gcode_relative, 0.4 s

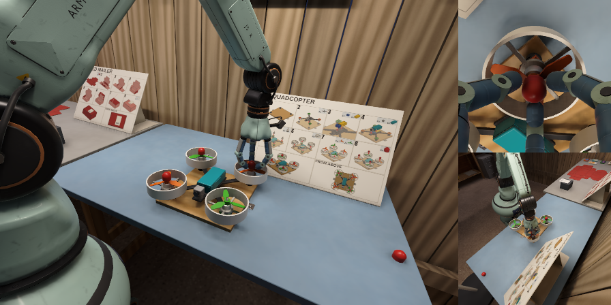R 411 -210 92, 1 -1 -100, -94 -35 0, 28, tips 0 -22 146, 18 11 146, -19 12 147. Base. Camera -148 -355 406, 83 33 -45, 40 -91 7

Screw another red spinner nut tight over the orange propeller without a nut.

G91 G1 X0.0 Y0.4 Z0.0 A0.1 B0.2 C46.6 S29.8
